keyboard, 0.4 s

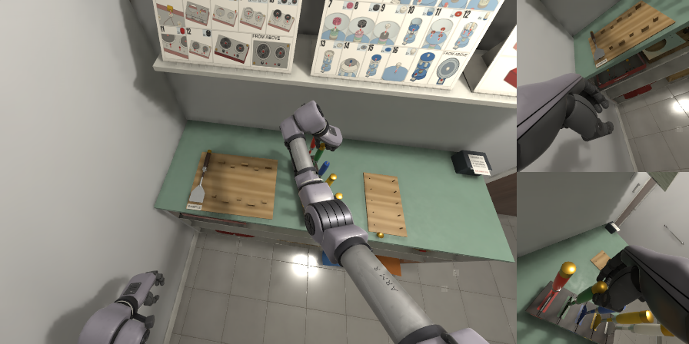R 258 666 442, 0 100 0, 100 0 9, 21, tips 15 27 124, 22 64 126, 5 63 125, -12 43 56, -28 40 51. L -339 779 -64, 3 98 -21, 7 -21 -98, 26, tips 15 -26 124, 22 -68 126, 5 -68 126, -11 -40 66, -27 -38 59. Base. Camera 992, 0 90 44, 100 0 0

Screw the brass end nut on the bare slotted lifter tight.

R> s1 q47 z12 thumb 0 -4 0 index 0 7 0 middle 0 6 0 ring 0 -2 6 little 1 -2 6
